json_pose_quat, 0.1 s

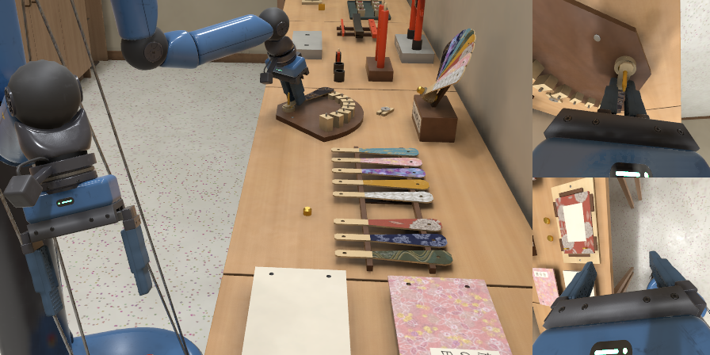R 354 -472 992, 31 -28 -91, -92 -31 -22, 94. L 368 549 857, 19 35 -92, -88 47 0, 17. Base. Camera 679 -992 1435, -22 86 -46, 97 25 0
{"right": {"position": [0.354, -0.472, 0.992], "rotation": [0.021, 0.781, -0.586, 0.214], "gripper": 0.094}, "left": {"position": [0.368, 0.549, 0.857], "rotation": [0.174, -0.502, 0.841, 0.103], "gripper": 0.017}, "base": [0.000, 0.000, 0.000]}

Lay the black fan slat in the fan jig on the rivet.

{"left": {"position": [0.368, 0.549, 0.858], "gripper": 0.036}}
